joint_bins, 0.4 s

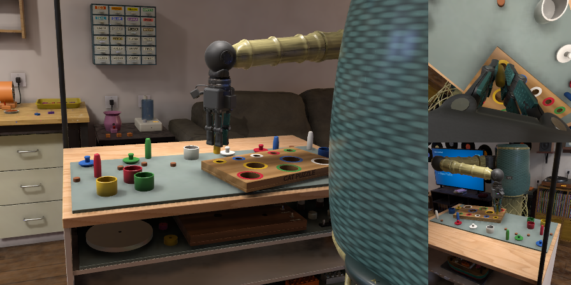R joints 95 37 83 114 91 84 -120, 654 -50 109, 1 0 -100, 28 -96 0, 17. Torso joints 606. Camera -240 676 380, 76 -61 -24, -62 -78 2

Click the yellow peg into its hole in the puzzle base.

127 132 126 129 126 126 125 16 128
